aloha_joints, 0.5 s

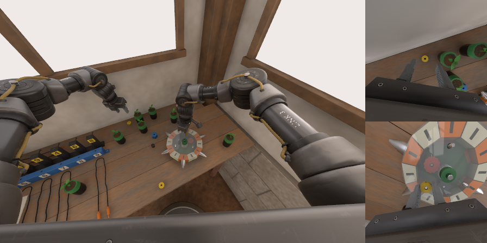R joints 88 0 -115 72 -65 5 -81, 553 -39 909, 0 0 -100, -91 42 0, 28. L joints 88 30 -107 56 -61 3 112, 701 358 964, 24 -2 -97, -11 -99 0, 50. Torso joints 831. Base. Head -3 50. Camera 127 -4 1523, 64 -3 -77, -5 -100 0
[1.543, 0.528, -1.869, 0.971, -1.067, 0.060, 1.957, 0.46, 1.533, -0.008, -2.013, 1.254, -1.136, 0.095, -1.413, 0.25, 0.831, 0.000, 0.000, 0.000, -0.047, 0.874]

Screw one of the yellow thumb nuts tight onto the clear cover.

[1.543, 0.527, -1.869, 0.970, -1.068, 0.061, 1.957, 0.46, 1.472, 0.008, -1.884, 1.213, -1.244, 0.012, -0.286, 0.00, 0.831, 0.000, 0.000, 0.000, -0.046, 0.873]
